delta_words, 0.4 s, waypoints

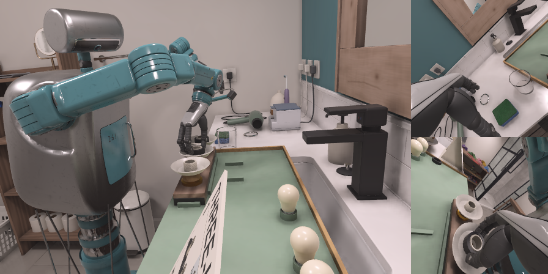R -53 258 786, 0 100 0, -68 0 -73, 46, tips 15 16 125, 24 77 126, 7 76 126. L -3 141 1178, 0 100 0, -99 0 11, 96, tips 15 12 123, 21 -106 124, 4 -106 125. Base. Camera 368, -3 28 96, 100 9 0

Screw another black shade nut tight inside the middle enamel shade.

R near 1 cw 38 close 18t502520496i499490498m500491498 L right 0
